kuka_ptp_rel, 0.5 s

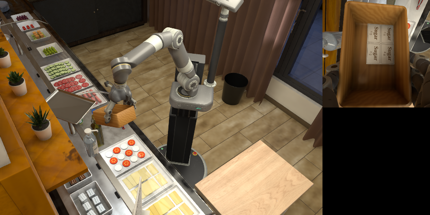R joints 54 19 26 75 -39 96 155, 540 -334 1473, 10 -8 -99, -84 53 -13, 125, tips 0 -77 177, 30 71 178, 0 71 178, -30 74 179. Torso joints 987. Camera 1512 -1 2512, -71 -8 -70, -15 99 4

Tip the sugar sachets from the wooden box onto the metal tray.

PTP_REL {A1 9.25, A2 6.24, A3 -4.95, A4 -10.23, A5 10.90, A6 0.70, A7 -4.21}
GRIP(109.9)
SET_ring({ring_x 0.0, ring_y 1.2, ring_z 0.6})
